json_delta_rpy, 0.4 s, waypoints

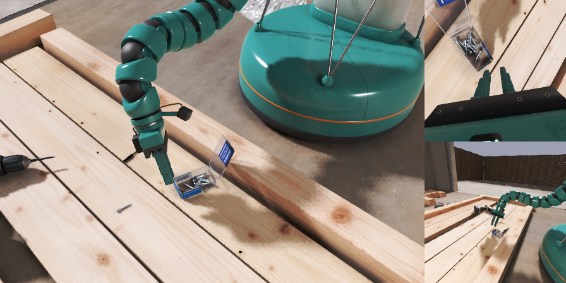R 649 -21 104, 10 48 -87, 58 68 44, 22. Camera 974 429 749, -52 -49 -70, -69 73 -1

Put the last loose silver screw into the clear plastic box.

{"arm": {"position": {"x": 18.5, "y": -8.4, "z": 0.7}, "rotation": {"roll": -13.8, "pitch": -20.3, "yaw": 31.5}, "grip": 0.24}}
